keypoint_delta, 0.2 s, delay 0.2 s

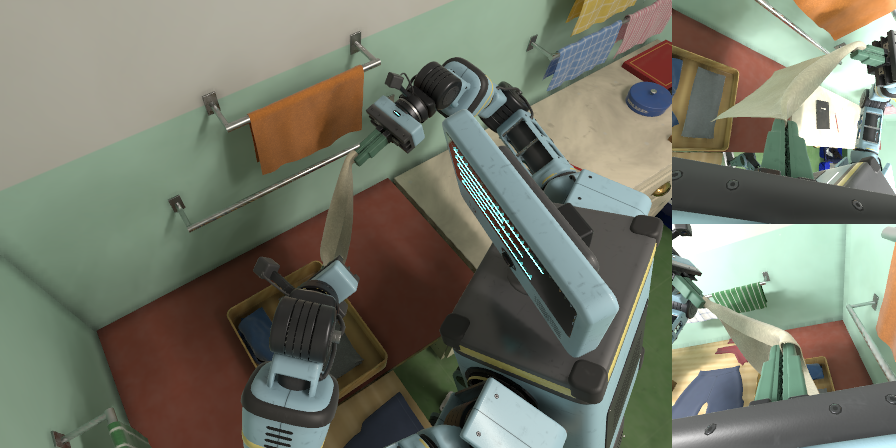R 23 697 619, -75 33 -58, -61 2 80, 2. L -32 693 370, 12 67 74, 77 -53 36, 2. Base. Camera 1220, -3 83 55, 100 3 0

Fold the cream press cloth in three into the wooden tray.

R438515462505534517512534511 L485521478497523479510519476 B500500500
